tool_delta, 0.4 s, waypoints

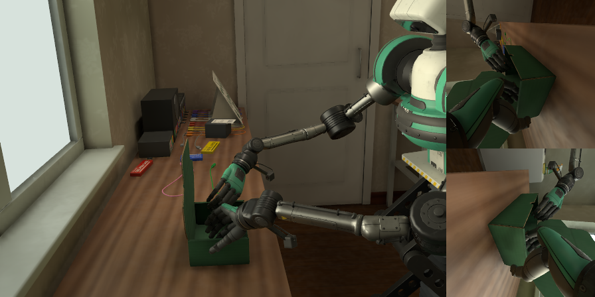R -48 555 1205, -73 68 -8, 9 -1 -100, 43, tips 15 17 124, 21 76 125, 4 76 125, -13 77 122, -28 78 109. L -47 548 979, -73 68 8, -9 1 -100, 44, tips 15 -17 124, 21 -76 125, 4 -76 125, -12 -77 122, -28 -79 110. Base. Camera 1371, -1 30 96, 100 5 0

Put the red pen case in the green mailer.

R486497441513521528500t500500500r500500500l500500500 L500504431485527466501t500500500m500500500r500500500l500500500 B500500500
